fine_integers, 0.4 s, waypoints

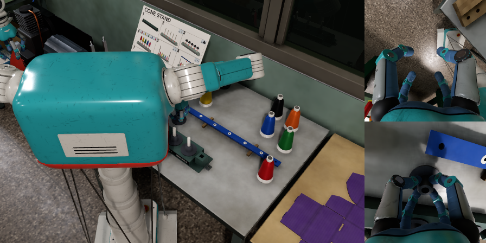R 292 -245 22, 0 -1 -100, -96 -28 1, 22, tips 0 -17 122, 18 0 123, 0 18 122, -17 0 123. L 360 394 325, 1 0 -100, 66 -75 0, 58, tips 0 35 123, 35 0 123, 0 -36 123, -36 0 123. Base. Camera -783 -255 1116, 69 0 -72, -1 -100 -1
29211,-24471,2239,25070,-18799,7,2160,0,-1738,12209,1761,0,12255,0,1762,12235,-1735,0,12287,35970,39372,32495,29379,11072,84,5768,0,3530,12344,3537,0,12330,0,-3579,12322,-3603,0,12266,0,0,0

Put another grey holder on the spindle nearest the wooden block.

29214,-23850,4710,25071,-18800,7,600,0,994,10262,-2184,0,8890,0,-2185,8965,2311,0,8826,35957,39371,32502,29379,11071,84,5782,0,3613,12330,3594,0,12326,0,-3587,12316,-3614,0,12259,-36,0,0
